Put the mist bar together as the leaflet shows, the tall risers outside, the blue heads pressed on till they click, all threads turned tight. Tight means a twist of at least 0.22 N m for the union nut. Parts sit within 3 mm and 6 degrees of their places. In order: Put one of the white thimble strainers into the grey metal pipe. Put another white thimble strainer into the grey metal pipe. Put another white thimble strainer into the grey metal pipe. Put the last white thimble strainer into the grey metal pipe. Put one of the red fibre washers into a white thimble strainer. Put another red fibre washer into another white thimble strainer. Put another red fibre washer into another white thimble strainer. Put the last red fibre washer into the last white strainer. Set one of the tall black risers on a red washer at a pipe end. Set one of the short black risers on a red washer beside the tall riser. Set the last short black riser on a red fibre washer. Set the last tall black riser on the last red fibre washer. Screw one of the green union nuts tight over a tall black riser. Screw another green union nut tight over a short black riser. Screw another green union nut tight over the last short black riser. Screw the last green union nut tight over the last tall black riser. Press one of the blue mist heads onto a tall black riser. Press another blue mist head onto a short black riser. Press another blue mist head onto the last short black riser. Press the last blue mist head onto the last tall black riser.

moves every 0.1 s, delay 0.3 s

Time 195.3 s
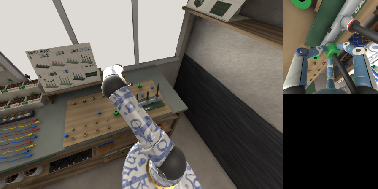C548 R473663379521589460541455421036t500479643i526512647m474512646e474573330

R497499493500446500500t500497501m499501500
R498499493501446500500t500495502i501501501m500502501e501471467
R499499493501446500500t500494502i500502501m500502501e507468468
R501499493501446499500t500495502e512468470
R502499493501445499500t500496501e517469473
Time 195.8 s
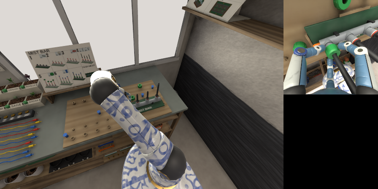C548 R472663377543590497590456494044t500473644i528514646m472515646e470563316

R503500493500446500500e522470477
R505500494500447500500
R506500496500446500500
R505500496500452500500t500505500i495497500m505498500
R504500497500463501500t500510500i490494500m510495500
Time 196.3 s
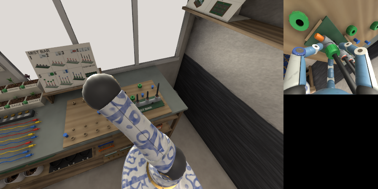C548 R472663376530590532562456565049t500468646i528516647m472516647e479547303

R502500499500477501500t500511500i489494500m510494500
R501499500500489501500t500503500i498499499m502499499
Rt500501499i492496496m509497496
Rt500507496i483490491m518492491
R500500500500501500500t500515492i475485485m527486485
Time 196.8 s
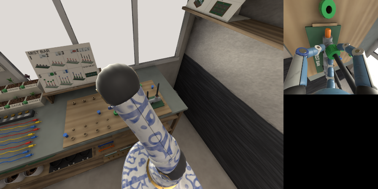C548 R473663375503590544508456589036t500477646i523514648m474513648e489541302

Rt500514493i474485485m528486485
Rt500511494
R499499499500504500500t500510495i474487485m528488486
R498499499500511500500
R497499499500519500500
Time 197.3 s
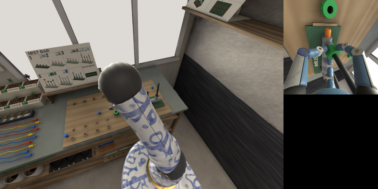C548 R474663375502590544507456589031t500482643i523512646m475511646e489541302

R496499500500525500500
R496499500500528500500
R496499500500530500500i473489485
R496499501500530500500
R496499501500530500500
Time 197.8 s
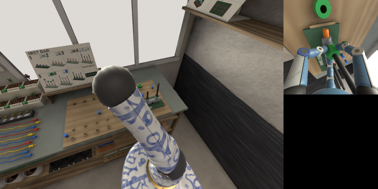C548 R473663375515590541532456584031t500482643i523511646m475512646e483544302

R496499501500530500500
R497499502500530500500
R497499502500530500500
R497499502500529500500
R497499502500529500500i472490485
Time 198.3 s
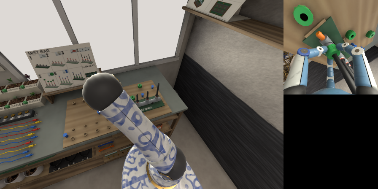C548 R472664376533590528570456557031t500481643i523511646m476512646e475551305

R498499503501530500500e493516516
R498499503500530499500
R498499503500529500500i472491485
R499499503500529500500
R499499503500529500500m527487485
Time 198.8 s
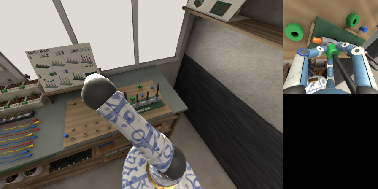C548 R472664377543590508589456514031t500481643i523511646m476511646e470560313

R499499503500530500500i471491485
R500499503500529500500
R500499503500529500500t500509496
R501499502500530500500i471492485
R501499502500530500500
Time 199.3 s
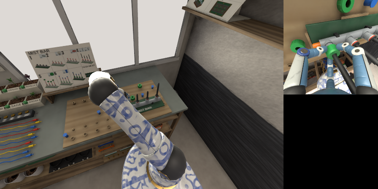C548 R472664378541590482582456464031t500481643i523511646m476512646e470568321

R501499502500529500500i470493485
R501499502500525500500i470495485m526485485
R500499501500518500500i470497486m526483484
R500500500500498500500m526481483
R499500499i469499486m525480483
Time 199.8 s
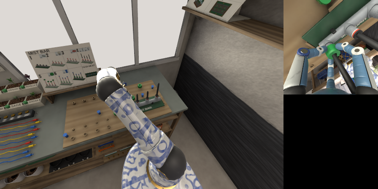C548 R472664379529590466558456431031t500482643i524508645m477514647e473572329

hold
Ri470499486
hold
R499499499500501500500
R499499500499505500500
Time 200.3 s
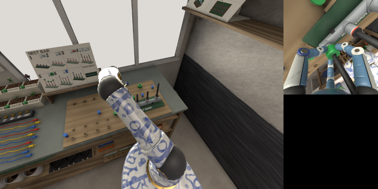C548 R473664379528590466556456430031t500482643i522509645m476513647e473572329

R499498500499511500500t500508496i470500486m527481482
R499498501499514500500m526480483
R500498500500515500500t500507497i469501487
R499498500500511500500m525479482
Ri469502487
Rm526478481
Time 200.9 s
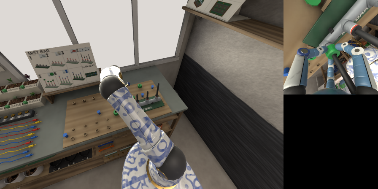C548 R473664379523589462546455423031t500482643i523509645m476514647e474573331

Ri468503486
R500500500500500500500t501507497
Rt501507497
Rt501507497m525479482
Rt501507497i469503487
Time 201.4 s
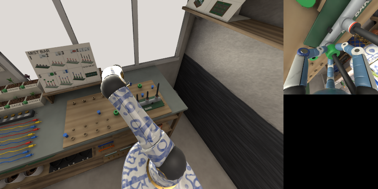C548 R473664379521590461542456421031t500482643i522509645m475513647e475573331

R500500500500500500500t501507497m525478482
Rt501507497m526478481
Rt501507497m526478482
hold
hold
Rt500504499i483498494m516488492
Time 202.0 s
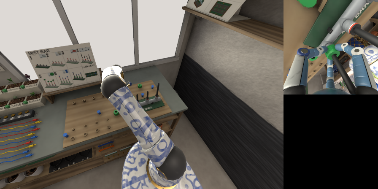C548 R473664379521590461544456422031t500482643i522509645m474513647e475573331

Rt500501500i498500500m502499500
Rt500499500i500501500m499500500
Rt500498500i501502500m499500500
Rt500498500i501502500m498500500
Rt500498500
hold
Rm500500499
R500495500500501500500t500495501i503503500m498502500
R499484500500503500500t500491502i504504500m498502499
R498471500t500491503i504505501m499502500
